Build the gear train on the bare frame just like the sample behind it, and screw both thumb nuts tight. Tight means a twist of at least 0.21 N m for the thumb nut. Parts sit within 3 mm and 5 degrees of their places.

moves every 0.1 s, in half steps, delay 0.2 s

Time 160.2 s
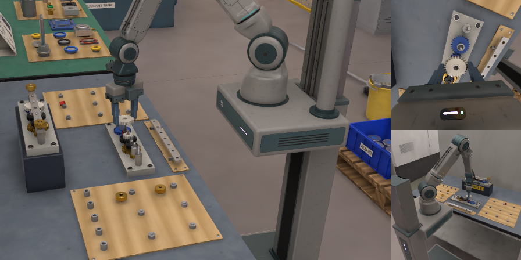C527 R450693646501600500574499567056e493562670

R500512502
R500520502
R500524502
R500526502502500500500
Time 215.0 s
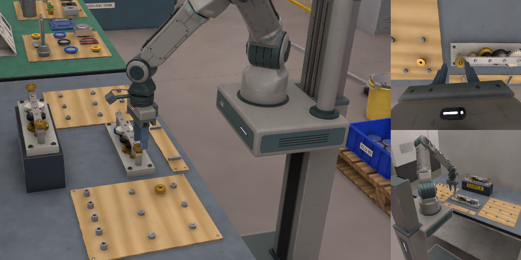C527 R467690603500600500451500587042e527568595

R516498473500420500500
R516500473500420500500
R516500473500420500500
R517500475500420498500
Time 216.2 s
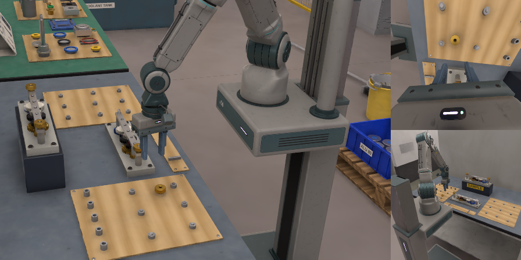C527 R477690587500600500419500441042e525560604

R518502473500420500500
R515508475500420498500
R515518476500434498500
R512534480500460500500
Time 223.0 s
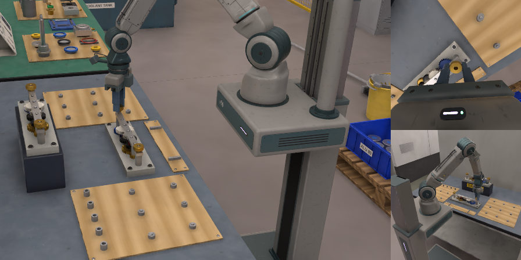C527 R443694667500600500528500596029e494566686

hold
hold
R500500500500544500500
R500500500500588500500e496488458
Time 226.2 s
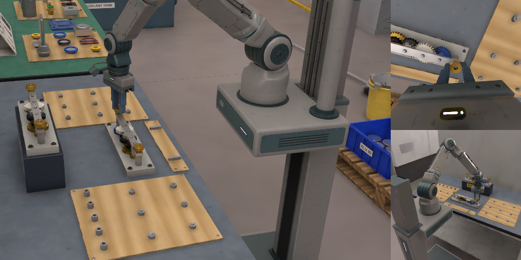C527 R443695666500600499450501587029e489575625

R501498506502614500500
R501498506502608500500
R501498506502572500500
hold
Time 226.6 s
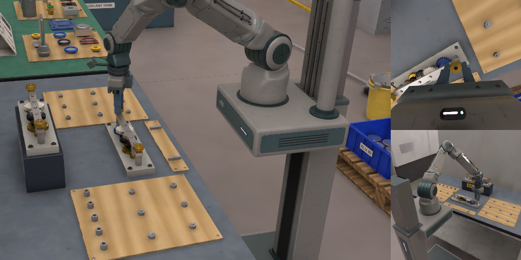C527 R443695666500600499517501599029e488579619

R501498506502506500500
hold
hold
R501498506502498498515
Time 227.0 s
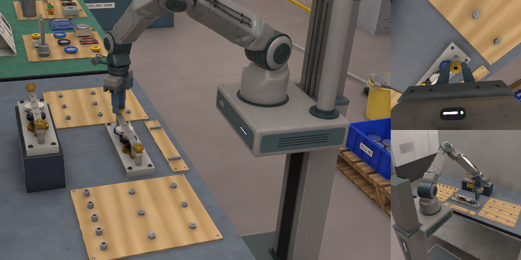C527 R443695666500600499539501592029e488581616

R501498506502498498511
hold
hold
R502502498500474500500
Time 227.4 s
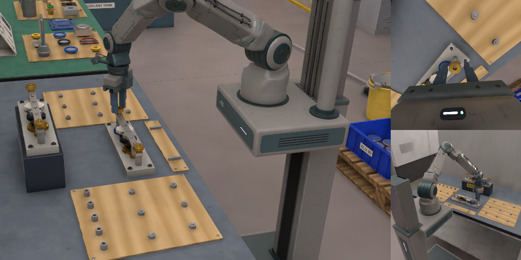C527 R442694667500600500539500592040e488581616

R502502498500430500500e501484516
R502500500500396500500
R500500500500382500500
R500500502500380498500
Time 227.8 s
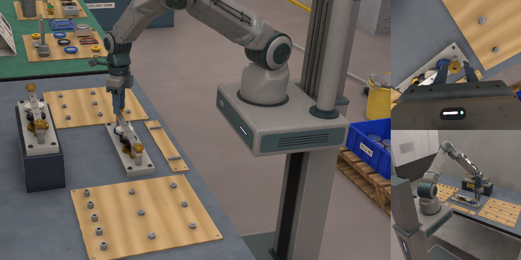C527 R443695667500600500510500600040e488580617

R500500500500378498500
R500498500498380498500
R500498500498380500500
R500500500498380500500
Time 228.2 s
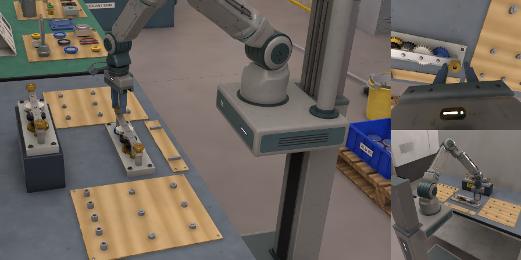C527 R443695667500600500433500574040e489574625

R500500498500380500500
R500500500500380500500e502484541
R500500500500380500500
R500500500498380498500
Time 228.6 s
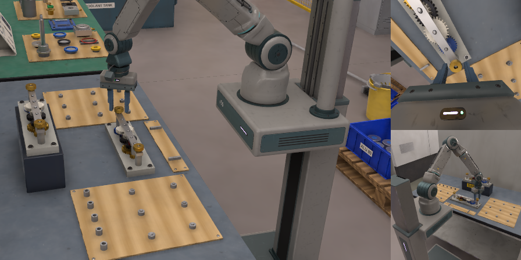C527 R443695667500600500400500500040e489569635

R500500500500380498500
R500500500500380500500
R500500500500380500500
R500498500498380500500
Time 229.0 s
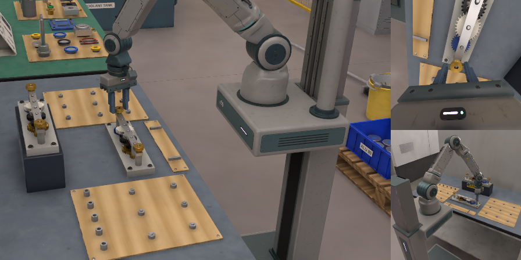C527 R443695667500600500433500426040e490566644

R500500500498380500500
R500500500500382500500
R500500498500382500500
R500500498500380500500
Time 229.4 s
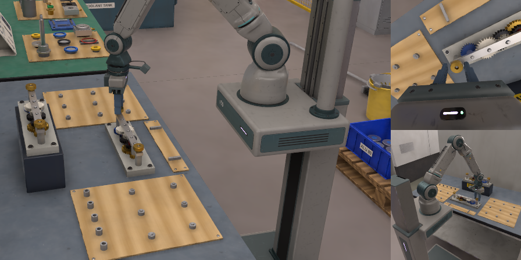C527 R443695667500600499510499401040e491564654

R500500500500380500500
R500500500500380500500
R500500500500380500500
R500500500500380500500e502504539
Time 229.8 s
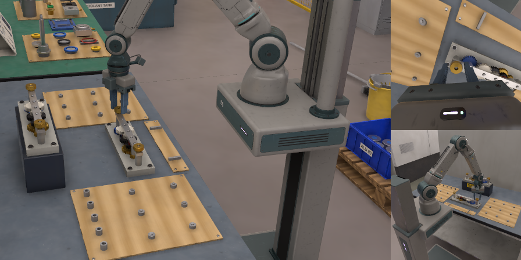C527 R443695667500600500586500449040e491563665

R500500500500382500500
R500500498500382500500
R500500500498380500500
R502500500498380500500
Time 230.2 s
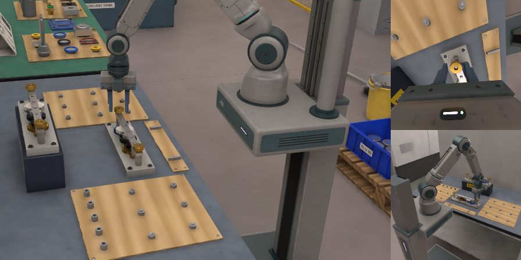C527 R443695667500600500598500519040e492564671

R500500500500380502500
R500500498500380502500
R500500498500380500500
R500500500500406500500
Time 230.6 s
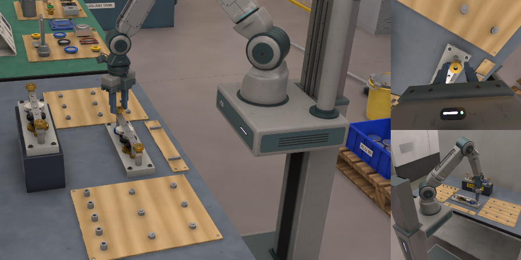C527 R443695667500600500552500586040e493566681

R500500500500450500500
hold
hold
hold
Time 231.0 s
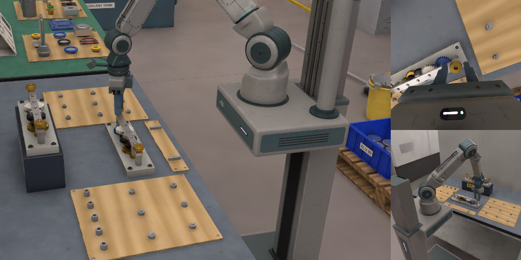C527 R443695667500600500500500600040e493568688

R500500500500500500460
hold
hold
hold
R500500500500526500500
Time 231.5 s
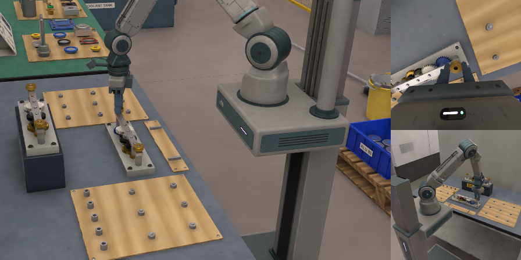C527 R443695667500600500500500600029e493568689

R500500500500570500500
R500500500500606500500e497484455
R500500500500618500500
R500500500500620500500
